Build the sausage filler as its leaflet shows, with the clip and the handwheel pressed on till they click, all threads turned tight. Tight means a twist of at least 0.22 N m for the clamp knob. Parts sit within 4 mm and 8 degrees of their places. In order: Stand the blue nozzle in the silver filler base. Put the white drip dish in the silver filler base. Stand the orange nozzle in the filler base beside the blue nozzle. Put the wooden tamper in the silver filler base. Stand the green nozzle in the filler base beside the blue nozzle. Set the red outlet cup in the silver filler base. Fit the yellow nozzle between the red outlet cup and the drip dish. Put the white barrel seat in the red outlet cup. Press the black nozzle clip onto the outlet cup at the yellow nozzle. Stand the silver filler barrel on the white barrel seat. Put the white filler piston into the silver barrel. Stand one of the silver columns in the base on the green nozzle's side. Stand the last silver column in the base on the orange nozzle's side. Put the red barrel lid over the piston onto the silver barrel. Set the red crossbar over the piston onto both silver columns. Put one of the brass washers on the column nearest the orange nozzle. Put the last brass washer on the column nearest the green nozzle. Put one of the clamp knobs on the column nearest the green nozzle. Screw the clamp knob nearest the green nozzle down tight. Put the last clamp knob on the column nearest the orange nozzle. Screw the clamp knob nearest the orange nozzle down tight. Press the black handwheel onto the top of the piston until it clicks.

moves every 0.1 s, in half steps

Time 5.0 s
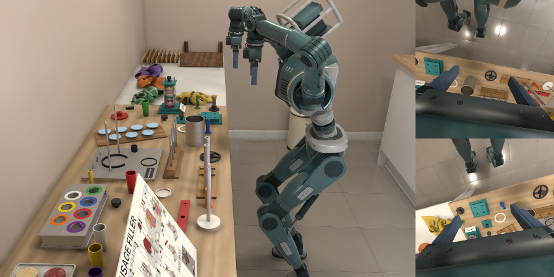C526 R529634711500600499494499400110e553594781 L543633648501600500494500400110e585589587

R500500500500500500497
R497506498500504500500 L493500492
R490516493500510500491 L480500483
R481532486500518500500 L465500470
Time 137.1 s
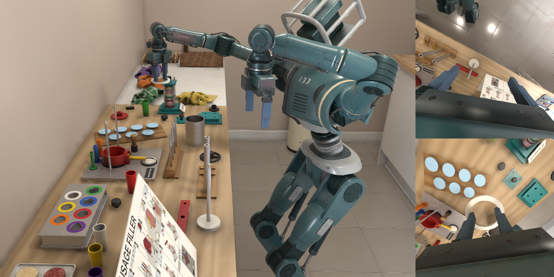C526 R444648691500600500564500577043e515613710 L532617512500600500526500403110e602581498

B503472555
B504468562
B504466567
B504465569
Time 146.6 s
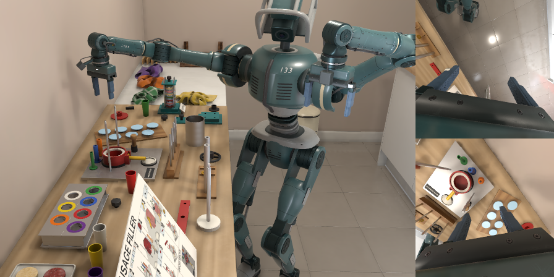C526 R394648644500600500415500553065e447616694 L580617530500600501578501438110e645581563

B477474443
B474471435
B472469431
B473470433
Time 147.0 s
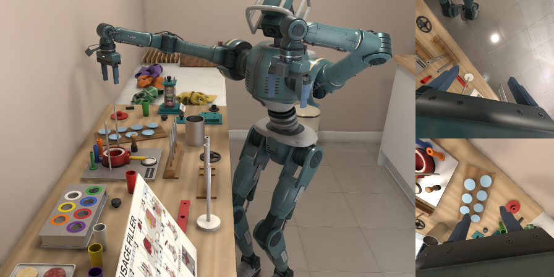C526 R392648695500600500427500568065e453616734 L553617548500600501565500424110e623581568

B476473440
B480477450
B485483463
B492491479
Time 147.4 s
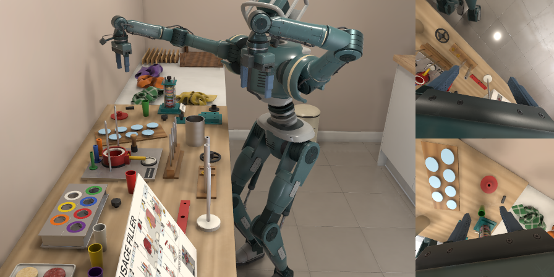C526 R397648737500600499438501579065e464616765 L534616567500600500553500415110e606581575

hold
hold
hold
hold
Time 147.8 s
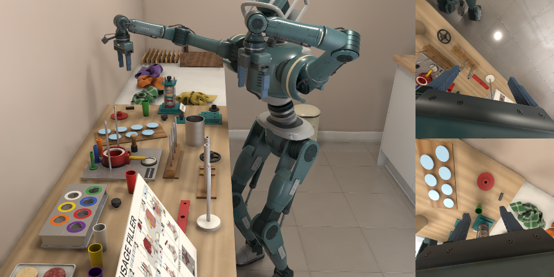C526 R398648739500600499439500579065e465616767 L533617568500600500552500414110e605581575

hold
hold
hold
hold
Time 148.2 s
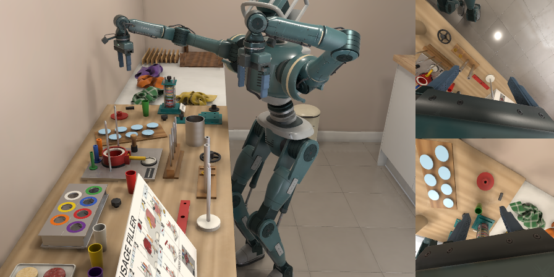C526 R398648740500600499439501579065e465616767 L533617568500600500552500414110e605581575

hold
R499508504500494500500
R500518507500488500500
R499530514500480500500
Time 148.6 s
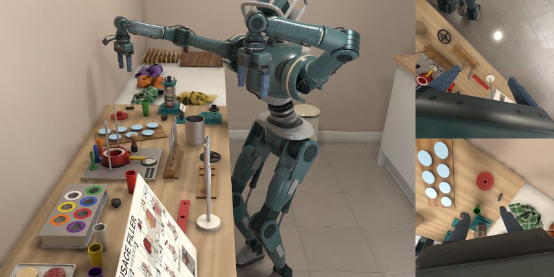C526 R398651741500600499435500576065e465616768 L533617568500600500552500414110e605581575

R497540520500474500500
R498548523500470500500
R498552523500466500500
R497552525500466500500
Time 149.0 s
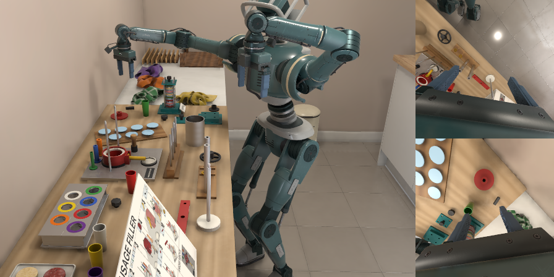C526 R397661746500600500419500558065e466620772 L533617568500600500552500414110e605581575

R497552525500464500500
R497552525500464500500
R497552525500466500500
R498552526500466500500
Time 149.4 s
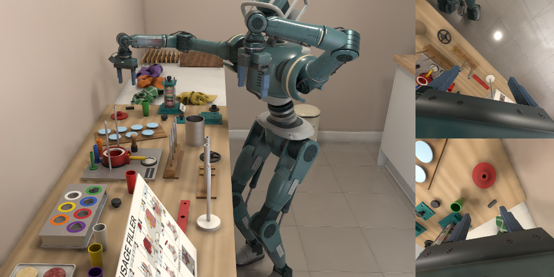C526 R397673751500600500407500536065e468624774 L533617568500600500552500414110e605581575

R498550526500466500500
R497552525500466500500
R497552525500466500500
R497552525500464500500
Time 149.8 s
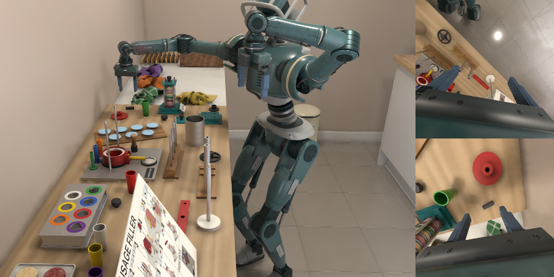C526 R396684757500600500401500510065e469628776 L533617568500600500552500414110e605581575

R498552523500466500500
R498548523500468500500
R499542522500472500500
R499530514500480500500
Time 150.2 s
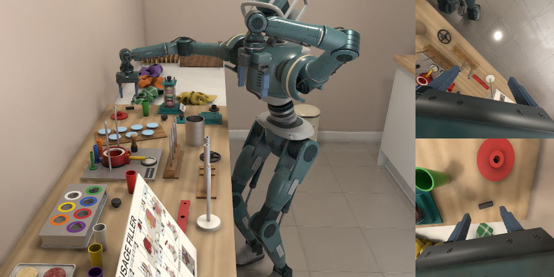C526 R396694761500600500401500488065e469631777 L533617568500600500552500414110e605581575

R499518509500488500500
R499508504
R500504500500498500500
R500502500
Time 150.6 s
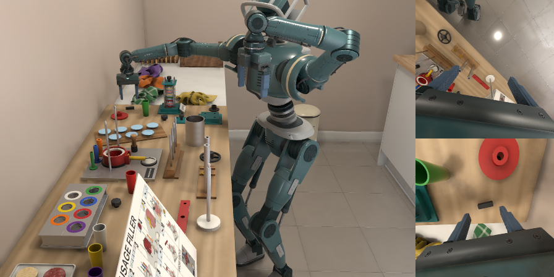C526 R396695762500600500401500484065e469632777 L533617568500600500552500414110e605581575

hold
hold
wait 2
R497518500
R497536500
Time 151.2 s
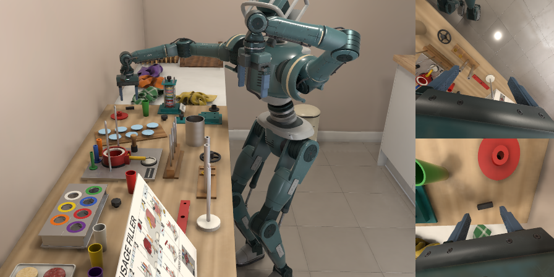C526 R395698762500600500401500484065e469632776 L533617568500600500552500414110e605581575

R499552502498498499500
R499554502
R499544502
R500530500
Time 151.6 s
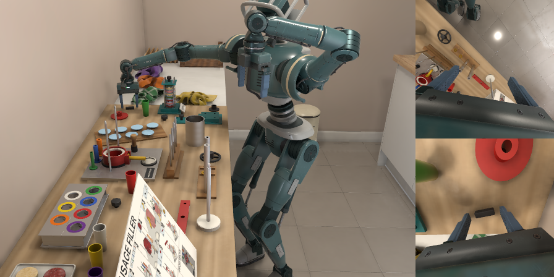C526 R395708763500600500401500483065e468636773 L533617568500600500552500414110e605581575

R500514500
R500504500
hold
R500500500500500500460
R500500500500500500460
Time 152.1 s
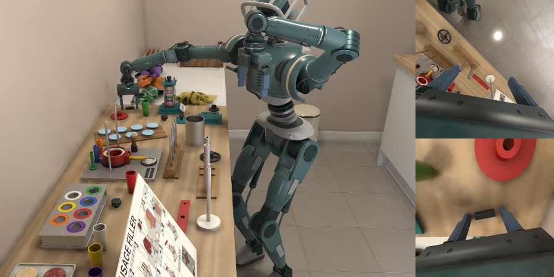C526 R395709762500600500401500483060e467637773 L533617568500600500552500414110e605581575

R500500500500500500460
R500500500500500500460
R500500500500500500460
R500500500500500500490
R500500500500500500490
R500500500500500500490
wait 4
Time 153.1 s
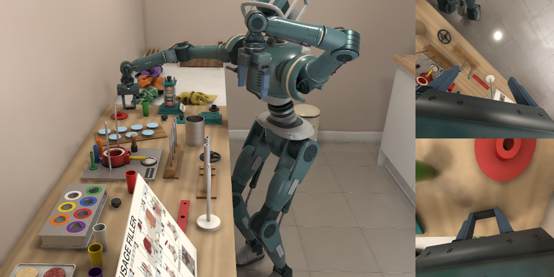C526 R395709762500600500401500483042e467637773 L533617568500600500552500414110e605581575

R500482500
R501460496500502500500
R503434485500510500500
R506418472502520501500
